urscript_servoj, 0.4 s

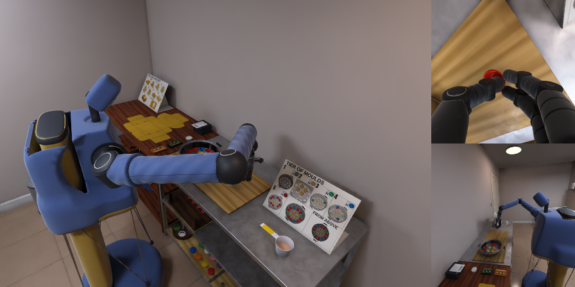R joints 119 48 -120 109 -62 16 -91, 770 -254 130, 11 22 -97, -44 -86 -24, 0, tips 0 -10 176, 15 9 177, -15 8 177. Torso joints 584. Base. Camera 60 -1252 1093, 39 76 -52, 90 -44 2
servoj([2.0692, 0.8376, -2.0905, 1.9002, -1.0822, 0.2715, -1.5905])
rq_move(255)
set_thumb([0.000, -0.010, 0.176])
set_index([0.015, 0.009, 0.177])
set_middle([-0.015, 0.008, 0.177])
set_torso([0.584])
set_base([0.000, 0.000, 0.0000])

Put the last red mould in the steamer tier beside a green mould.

servoj([2.0663, 0.7478, -2.0403, 1.9831, -1.0667, 0.2994, -1.6063])
set_thumb([0.000, -0.006, 0.175])
set_index([0.015, 0.006, 0.176])
set_middle([-0.015, 0.006, 0.177])
set_base([0.000, 0.000, -0.0006])
